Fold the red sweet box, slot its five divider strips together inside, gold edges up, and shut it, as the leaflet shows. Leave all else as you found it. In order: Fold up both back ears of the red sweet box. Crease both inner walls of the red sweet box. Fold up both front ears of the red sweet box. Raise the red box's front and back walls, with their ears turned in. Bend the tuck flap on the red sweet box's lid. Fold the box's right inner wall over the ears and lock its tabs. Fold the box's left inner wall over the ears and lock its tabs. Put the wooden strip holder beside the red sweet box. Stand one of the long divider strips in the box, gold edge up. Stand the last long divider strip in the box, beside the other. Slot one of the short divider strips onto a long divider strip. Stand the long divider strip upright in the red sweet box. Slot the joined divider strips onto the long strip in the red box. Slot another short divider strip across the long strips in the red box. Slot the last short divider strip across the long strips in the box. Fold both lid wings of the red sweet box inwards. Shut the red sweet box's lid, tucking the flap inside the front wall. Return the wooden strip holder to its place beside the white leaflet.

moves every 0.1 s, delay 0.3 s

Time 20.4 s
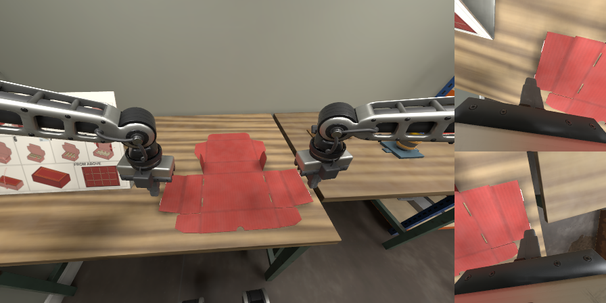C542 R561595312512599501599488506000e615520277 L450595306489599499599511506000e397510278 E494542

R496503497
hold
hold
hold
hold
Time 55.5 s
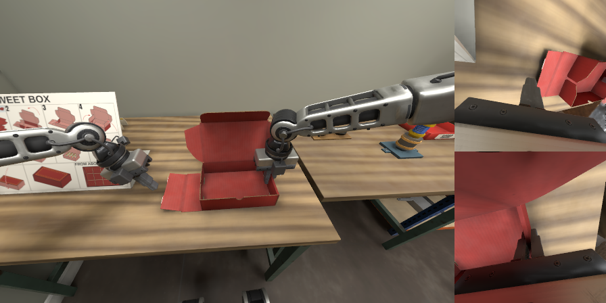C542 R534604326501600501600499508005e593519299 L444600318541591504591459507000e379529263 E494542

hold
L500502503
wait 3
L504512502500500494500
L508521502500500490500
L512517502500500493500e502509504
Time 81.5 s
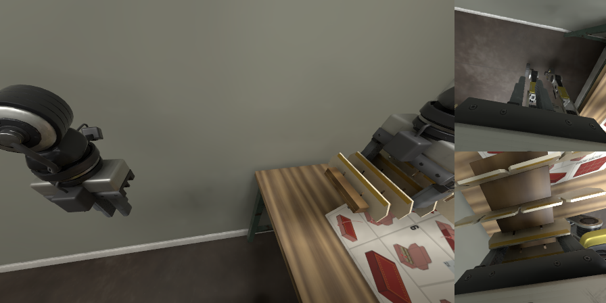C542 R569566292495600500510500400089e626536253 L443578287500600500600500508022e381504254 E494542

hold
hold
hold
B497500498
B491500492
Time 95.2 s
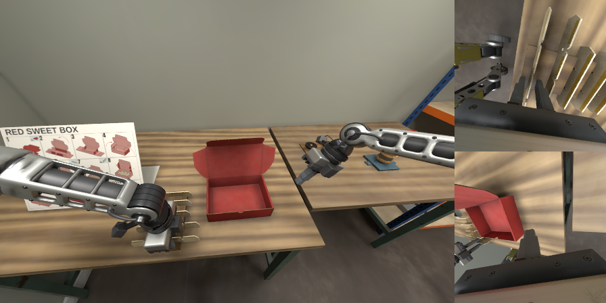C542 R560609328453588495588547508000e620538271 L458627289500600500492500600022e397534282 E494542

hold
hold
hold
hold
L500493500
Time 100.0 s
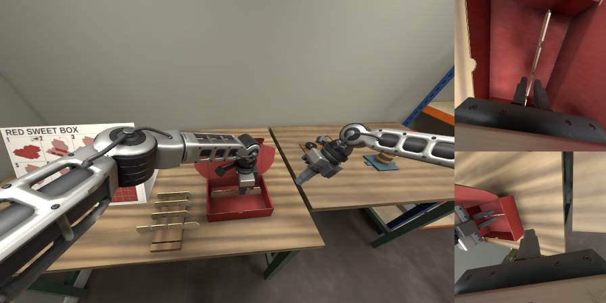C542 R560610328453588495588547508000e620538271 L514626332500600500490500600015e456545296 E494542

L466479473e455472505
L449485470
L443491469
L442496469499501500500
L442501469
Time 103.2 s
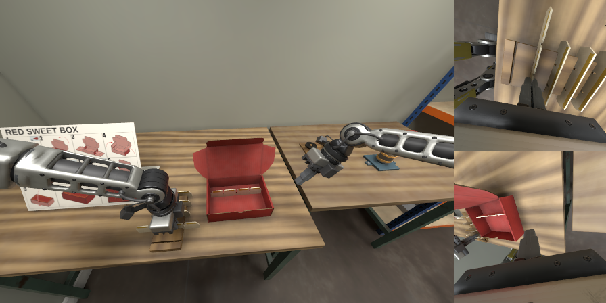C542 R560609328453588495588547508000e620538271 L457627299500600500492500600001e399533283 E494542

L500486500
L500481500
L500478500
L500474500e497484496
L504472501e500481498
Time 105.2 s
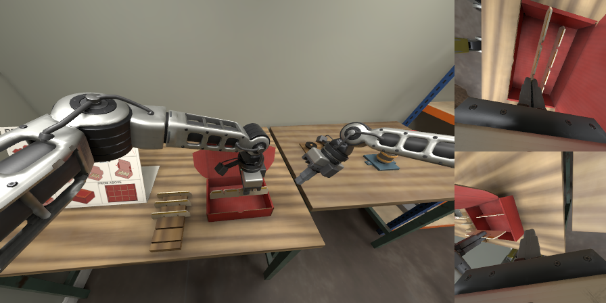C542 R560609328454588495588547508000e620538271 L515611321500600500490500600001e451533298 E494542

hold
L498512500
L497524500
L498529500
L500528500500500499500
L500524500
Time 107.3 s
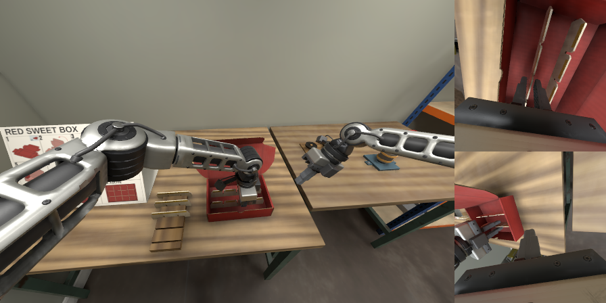C542 R560609328453588495588547508000e620538271 L514628321501600500490500600015e452543297 E494542

L500479500
L500476500
L486476497500500500505
L460480492
L442486489500501500500
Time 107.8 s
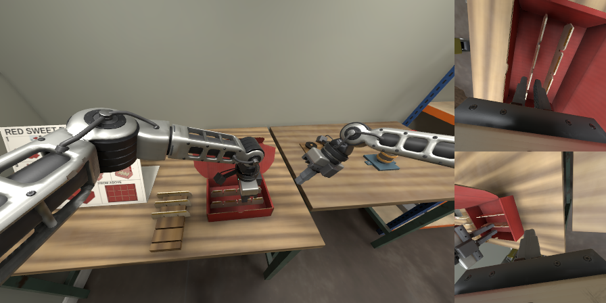C542 R560609328453588495588547508000e620538271 L514618321501600500490500600015e450537298 E494542

L436491487e442482492
L435497486499501501500e442484486
L436501486
L436506487
L436509488
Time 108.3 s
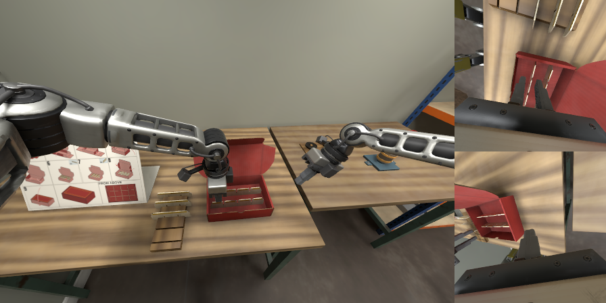C542 R560610328453588495588547508000e619538271 L485611315501600501491499600020e422527295 E494542

L443509489
L457508492
L474506496
L489503498
hold
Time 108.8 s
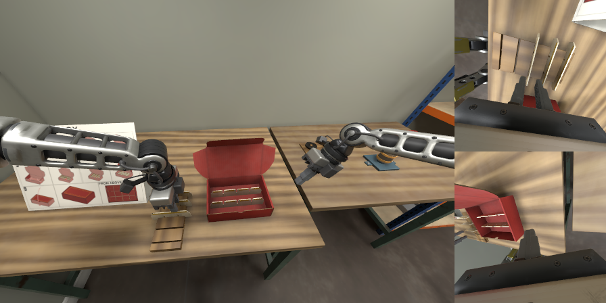C542 R560609328453588495588547508000e620538271 L454615309501600500492500600020e396527281 E494542

hold
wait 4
L501500501
L501500501500501500500
L500500500
hold
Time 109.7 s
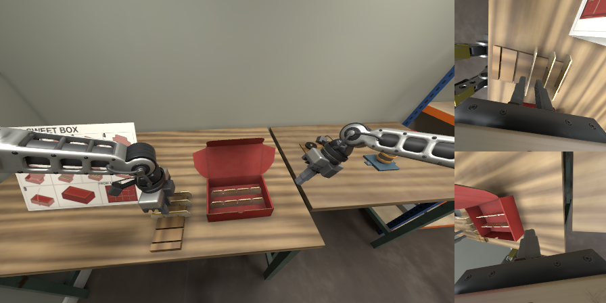C542 R560609328453588495588547508000e620538271 L451616309500600500492500600020e394527280 E494542

L500502500
L500511500
L500521500e505508505
L499523501
L499520500
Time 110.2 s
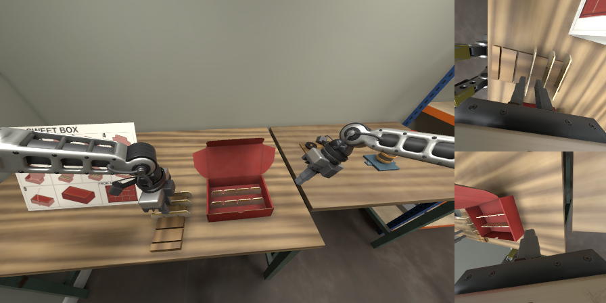C542 R560609328453588495588547508000e620538271 L451616309500600500493500600020e394527280 E494542

L500514500
L500507500
L500502500
hold
L500500500500500500480
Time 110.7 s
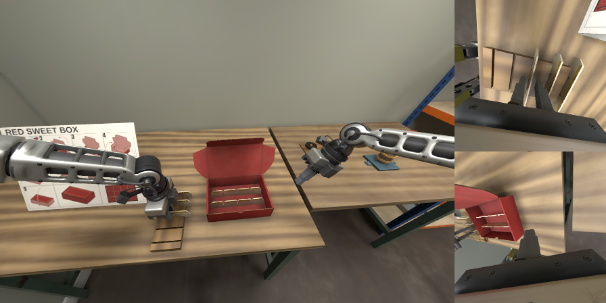C542 R560609328454588495588547508000e620538271 L451626309500600500492500600020e397533282 E494542

hold
hold
hold
hold
hold
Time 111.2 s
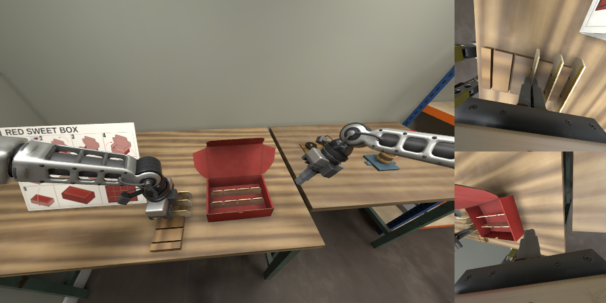C542 R560609328453588495588547508000e620538271 L451627309500600500492500600001e397533282 E494542

L500494500
L500487500
L500481500
L500477500
L500474500
L503473501500502500500
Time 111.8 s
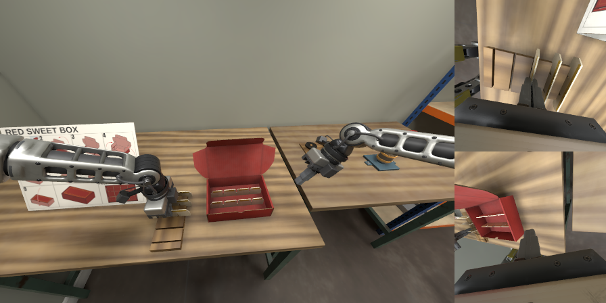C542 R560609328453588495588547508000e620538271 L451623309500600500493500600001e396530281 E494542

L517476506500513500500
L533480512500525501500e525489519
L541485513499530501500e534492524
L541489512499531500500e533496521
L540493510500531499500e532500518
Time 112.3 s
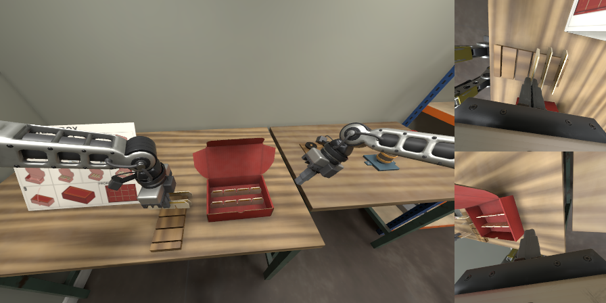C542 R561609328454588495588547508000e620538271 L456609311500600500506500600001e400523283 E494542

L540496509500531500500
L541499508500531500500
L541502509500531499500
L539505510500531499500
L538508511500532500500
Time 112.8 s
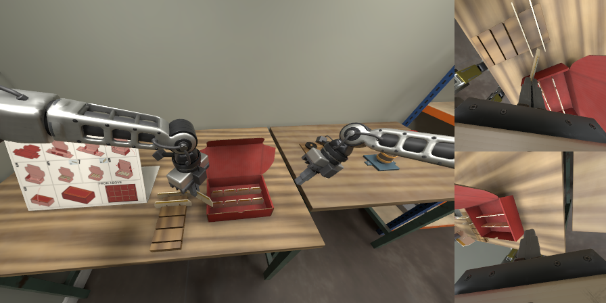C542 R560609328454588495588547508000e620538271 L479605317499600500561501579001e419524294 E494542

L537510512500532500500
L536511513500530499500
L528509513501524499500
L519507510501518500500
L510504506501510500500
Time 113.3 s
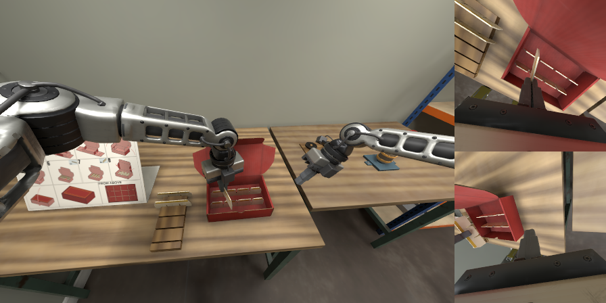C542 R560609328454588495588547508000e619538271 L500609322500600499595501531001e439531298 E494542

hold
hold
hold
hold
hold
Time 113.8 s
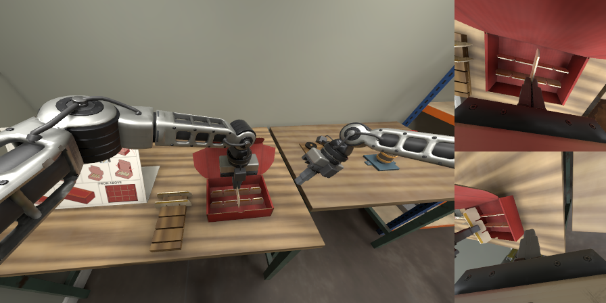C542 R560609328454588495588547508000e620538271 L508611326500600500600500509001e445534298 E494542

L500506501500504500500
L500512501500507500500
L500514501
L500511501
L500509500
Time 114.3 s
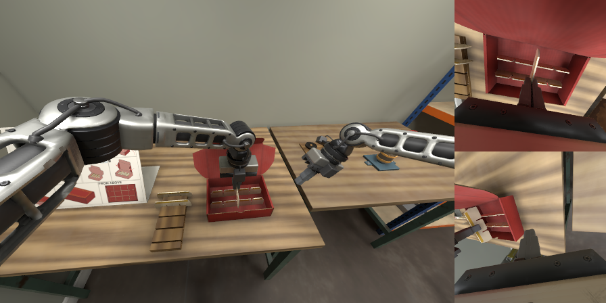C542 R560609328453588495588547508000e620538271 L508614326500600500600500504001e445535298 E494542

L500507500
L500505500
L500504500
L500503500
hold
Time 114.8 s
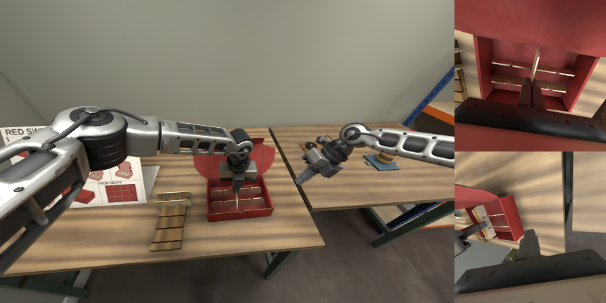C542 R560609328453588495588547508000e620538271 L508618326500600500600500503001e446538298 E494542

hold
hold
L501502500
L502504500
L503506500
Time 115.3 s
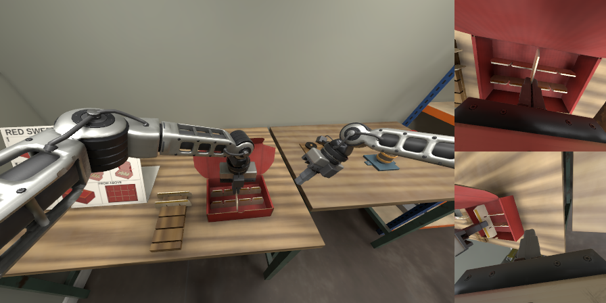C542 R560609328453588495588547508000e620538271 L508619326500600500600500503001e446539298 E494542

L503506500
L503505500
L502505500
L501504499
L500504499
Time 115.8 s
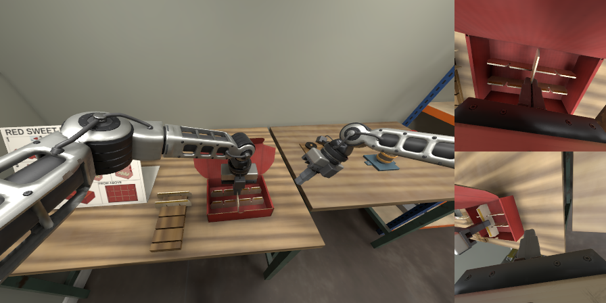C542 R560609328454588495588547508000e620538271 L509622327500600500600500503001e448540298 E494542

L500504500
L500504500
L500504500
L500504500
L500504500
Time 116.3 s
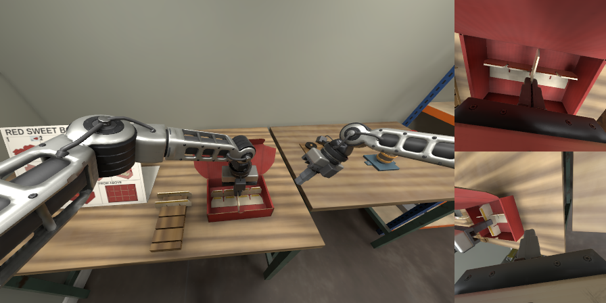C542 R560609328453588495588547508000e620538271 L509624326500600501600500503001e449542298 E494542

L500505500
L500505500
L500505500
hold
hold
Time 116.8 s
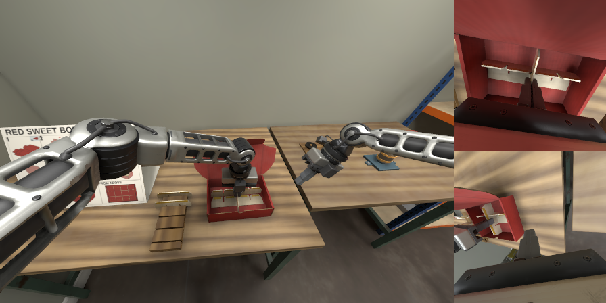C542 R560609328453588495588547508000e620538271 L509626326500600501600500503001e449543297 E494542

hold
L501501500
L501502500
L500503500
hold
hold
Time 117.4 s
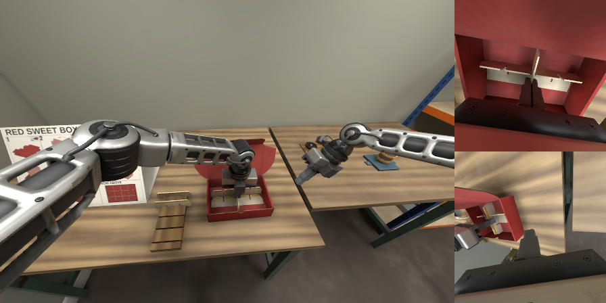C542 R560609328453588495588547508000e620538271 L509627326500600500600500503001e449544297 E494542

hold
L500499500
L500497500
L500495500
L500494500
L500495500
L500496500
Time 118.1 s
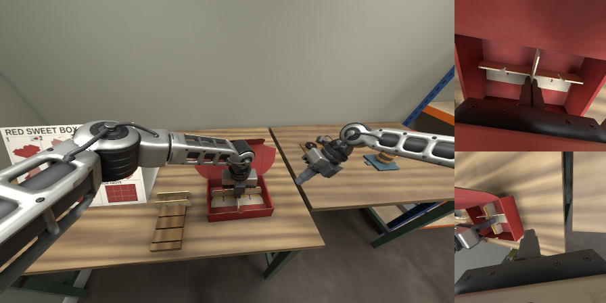C542 R560609328453588495588547508000e620538271 L509627326500600500600500503001e449543297 E494542

hold
hold
hold
L500497500
L500493500
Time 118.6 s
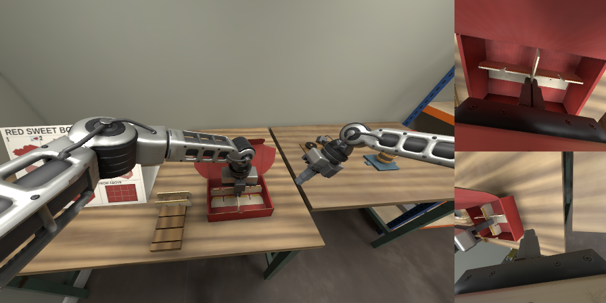C542 R560609328453588495588547508000e620538271 L509625326500600500600500503001e449542298 E494542

L500488500
L500484500
L500481500
L500479500
L500479500
L500482500e499487501
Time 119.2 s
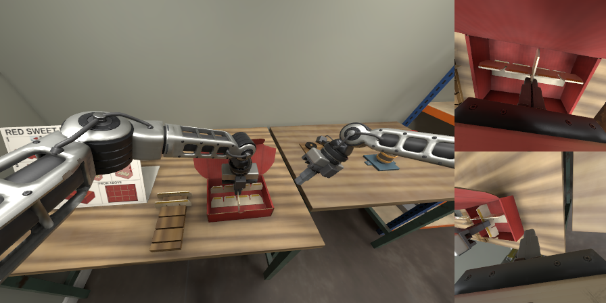C542 R560609328453588495588547508000e620538271 L509619326500600500600500503001e447538298 E494542

L500490500e499492500
Le500497500
hold
hold
L503497488
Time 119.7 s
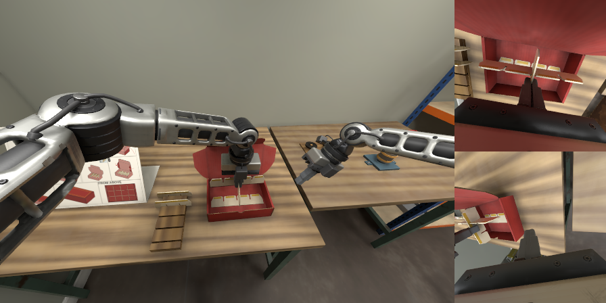C542 R560609328453588495588547508000e620538271 L509610326500600500600500503001e446533298 E494542

L505494474
L507491459
L509490448
L509492443
L507499444499499500500
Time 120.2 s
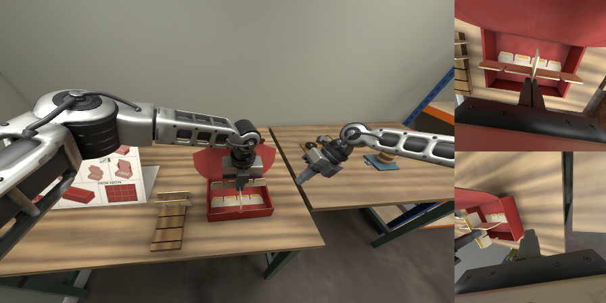C542 R560609328453588495588547508000e620538271 L510608319500600501600500503001e445530298 E494542

L503517454499498500500
L500534469500498500500
L498536487500498500500
L497531500
L498525504
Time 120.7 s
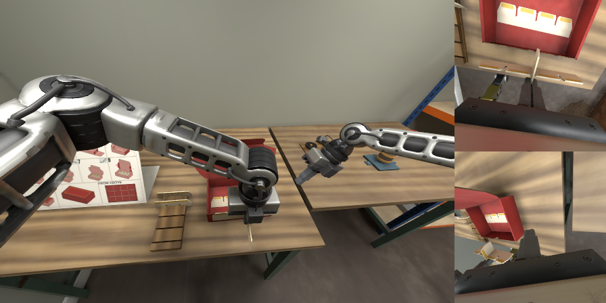C542 R560609328453588495588547508000e620538271 L514611291500600500600500505001e448530298 E494542

L499520501
L500514500
L500509500
L500506501
L500504500
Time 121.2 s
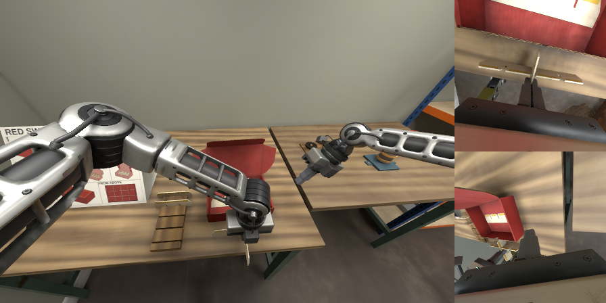C542 R560609328453588495588547508000e620538271 L513626290500600500600500506001e449538298 E494542

L500503500
L500503500
hold
L500501500
hold
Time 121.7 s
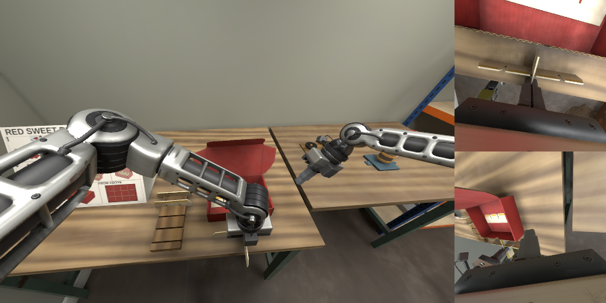C542 R560609328453588495588547508000e620538271 L513628290500600500600500506001e450539298 E494542

hold
L500501500500500500514
hold
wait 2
L500496500
L500491500e499490501
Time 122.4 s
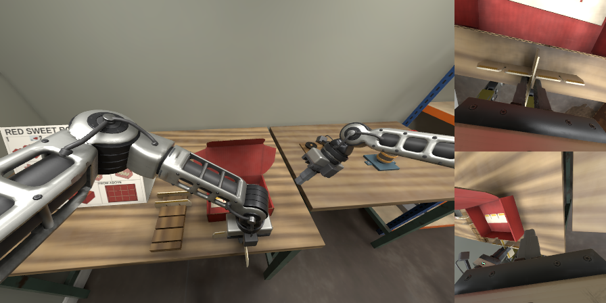C542 R560609328453588495588547508000e620538271 L513629290500600500600500506015e450540298 E494542

R497499500500504499540 L500486500
R491498500500511497540 L500482500
R485497500500519494540e500492501 L498478503500501499509
R481497500499527492515 L495476506500502496500
R479498500498532491500 L491470511499505492500
